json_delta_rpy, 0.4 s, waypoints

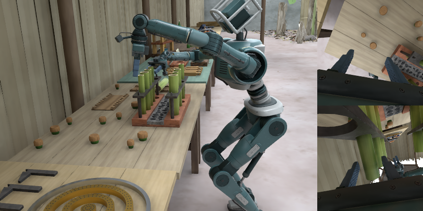R 509 -153 964, 48 83 -28, -87 50 0, 54. L 585 379 1075, 18 -2 -98, 3 -100 2, 77. Base. Camera 546 1765 1350, -4 -95 -30, -100 5 -5

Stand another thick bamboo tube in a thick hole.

{"right": {"position": {"x": -32.9, "y": -97.7, "z": 8.4}, "rotation": {"roll": -19.3, "pitch": 10.5, "yaw": 0.7}}, "left": {"position": {"x": -0.4, "y": 0.2, "z": 0.2}}}
